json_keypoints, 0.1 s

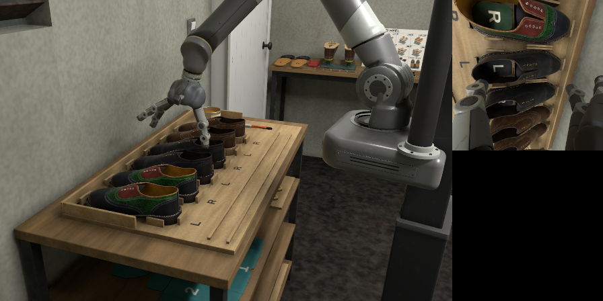R 637 109 164, 24 5 -97, 95 19 24, 152, tips 0 -92 176, 30 125 157, 0 91 178, -30 125 157. Base. Camera -135 1151 641, 46 -80 -39, -86 -50 2
{"arm": {"points": [608.4, 103.3, 280.8, 555.3, 92.3, 143.4, 719.0, 125.8, 185.5], "thumb": [0.0, -92.5, 175.5], "index": [30.3, 124.6, 156.7], "middle": [0.0, 90.8, 178.0], "ring": [-30.3, 124.5, 156.9]}, "base": [0.0, 0.0, 0.000]}

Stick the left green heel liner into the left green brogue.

{"arm": {"points": [568.9, 79.9, 276.1, 531.0, 72.1, 133.6, 689.1, 104.4, 193.8], "thumb": [0.0, -92.2, 175.6], "index": [30.3, 124.5, 156.8], "middle": [0.0, 90.7, 178.0]}, "base": [-0.1, 0.0, 0.000]}
